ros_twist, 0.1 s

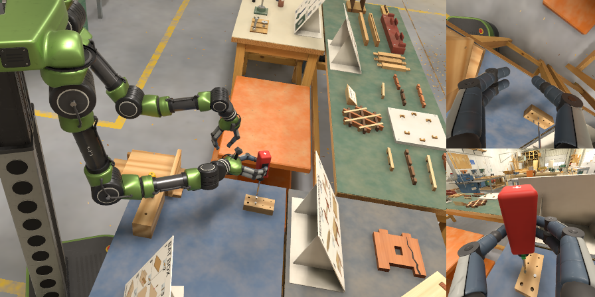R 718 -178 990, 98 -9 -16, -9 -100 2, 35, tips 0 -26 144, 12 27 146, -12 26 146. L 643 47 924, -14 2 -99, 99 1 -14, 36, tips 0 27 145, 12 -26 146, -12 -26 147. Base. Camera 104 -1306 2108, 29 72 -64, 95 -30 9

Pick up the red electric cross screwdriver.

right_twist: {linear: {x: 0.001, y: 0.000, z: -0.026}, angular: {x: 0.00, y: 0.00, z: 0.00}}
right_gripper: {position: 0.021}
right_thumb: {thumb_x: 0.000, thumb_y: 0.000, thumb_z: 0.000}
right_index: {index_x: 0.000, index_y: 0.000, index_z: 0.000}
right_middle: {middle_x: 0.000, middle_y: 0.000, middle_z: 0.000}
left_twist: {linear: {x: 0.000, y: 0.000, z: 0.000}, angular: {x: 0.00, y: 0.00, z: 0.00}}
left_gripper: {position: 0.036}
left_thumb: {thumb_x: 0.000, thumb_y: 0.000, thumb_z: 0.000}
left_index: {index_x: 0.000, index_y: 0.000, index_z: 0.000}
left_middle: {middle_x: 0.000, middle_y: 0.000, middle_z: 0.000}
cmd_vel: {linear: {x: 0.000, y: 0.000}, angular: {z: 0.00}}
